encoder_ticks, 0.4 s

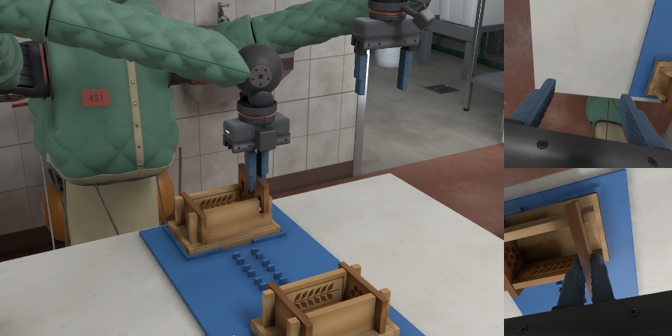R joints 120 8 -111 97 -61 72 72, 687 182 107, 0 0 -100, -11 99 0, 9. L joints 129 62 -108 104 111 -102 41, 699 419 269, 0 0 -100, 0 -100 0, 76. Torso joints 526. Camera 1665 -174 597, -86 31 -41, 34 94 0
3416,2142,782,3147,1352,2872,2863,9,3519,2754,816,3226,3310,887,2514,76,526

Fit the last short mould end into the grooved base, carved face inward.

3405,2140,773,3152,1339,2857,2870,0,3519,2755,816,3226,3310,887,2514,76,526
